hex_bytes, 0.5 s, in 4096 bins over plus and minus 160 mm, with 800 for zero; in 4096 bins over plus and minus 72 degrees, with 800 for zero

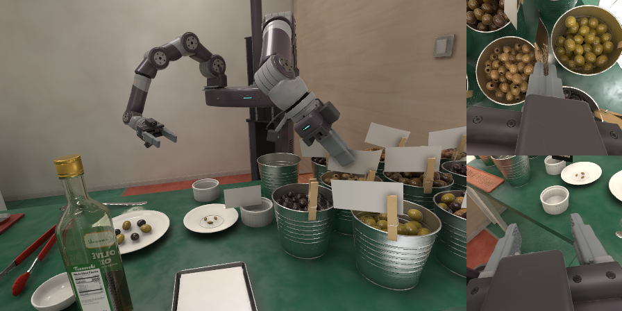R -273 209 945, 73 34 -59, -63 1 -78, 68. L 222 174 506, 62 77 -16, -46 19 -87, 4. Camera 376, -2 29 96, 100 7 0

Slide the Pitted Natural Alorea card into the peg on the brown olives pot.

80080080080080080046D7507F58A37D082B820FFF
